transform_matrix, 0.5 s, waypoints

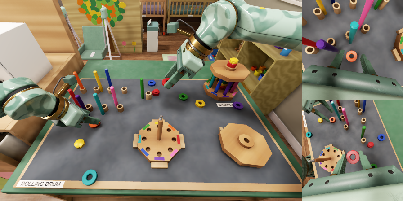R 546 -58 169, 7 50 -87, 99 -12 1, 39. L 479 216 56, 40 -29 -87, -60 -80 0, 51. Base. Head 0 46. Camera 196 0 440, 69 0 -73, 0 -100 0
right matrix: 0.097 0.993 0.066 0.546 0.861 -0.117 0.495 -0.058 0.499 0.009 -0.866 0.169; gripper: 0.039
left matrix: 0.695 -0.596 0.401 0.479 -0.519 -0.803 -0.294 0.216 0.497 -0.004 -0.868 0.056; gripper: 0.051
base: 0.000 0.000 0.000
head: 0.000 0.811

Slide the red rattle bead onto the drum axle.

right matrix: 0.097 0.993 0.063 0.407 0.857 -0.115 0.502 -0.026 0.506 0.006 -0.862 0.185; gripper: 0.000
